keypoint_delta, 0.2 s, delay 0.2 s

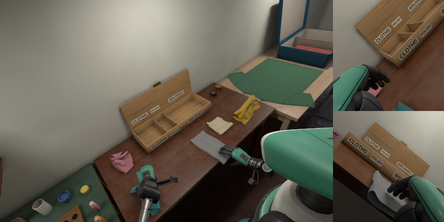R 218 905 568, -46 76 46, -54 -65 54, 86, tips 15 -3 125, 21 98 126, 4 98 125, -12 98 122, -28 99 105. L -187 764 409, -8 97 24, 32 25 -91, 80, tips 15 1 124, 21 -94 125, 3 -94 125, -13 -95 122, -28 -96 107. Base. Camera 1692, -10 65 75, 99 15 0

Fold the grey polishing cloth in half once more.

R484498520498497503503504498t500505500i500496500m500498500r500498500l501498501 L500500500t500500500i500500500m500500500r500500500l500500500 B500500500
